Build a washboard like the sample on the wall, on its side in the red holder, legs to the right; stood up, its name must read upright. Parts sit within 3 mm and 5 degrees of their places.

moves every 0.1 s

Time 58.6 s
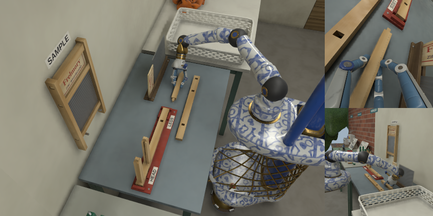C552 R516818535483572433404501527020t500468651i506506647m489505648e593739543

R500485497502499501500
R500478493504498502500i503497501m509499498e508480500
R499472487506496503500i507495502m516500496e510473498
R497468482509494504500i510492502
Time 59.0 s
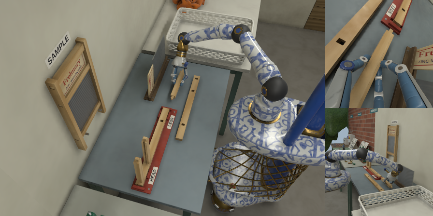C552 R516810532482575436403497524020t500470651i508509648m491508649e596731542

R496468477512492506500t500513497i506488499m507493496
R496469472514491507500t500512496i499484495m503495497
R495472471515491507500i495484493m499496499
R494473470515491507500
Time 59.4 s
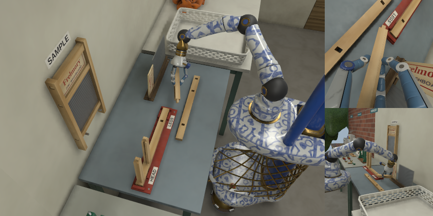C552 R514797522482585451402485510020t500470651i514506649m499508646e598713537

R493476471515491507500
R492478471515491507500
R492480471515491507500e499469477
R492482471515491507500
